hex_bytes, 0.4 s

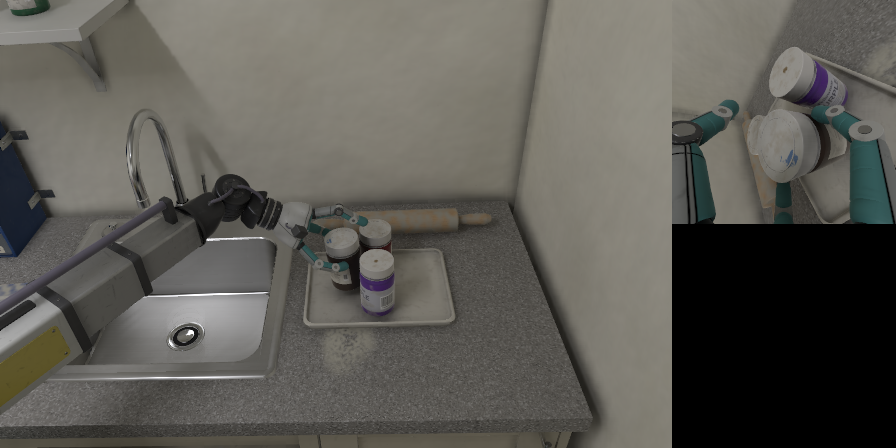R -23 683 835, 87 49 -2, -49 87 1, 87, tips 0 -64 146, 40 20 147, -40 22 147. Camera 1717, -4 60 80, 100 6 0

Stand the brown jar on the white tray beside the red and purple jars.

7FF8528987498028067F1800800800800800800800800800
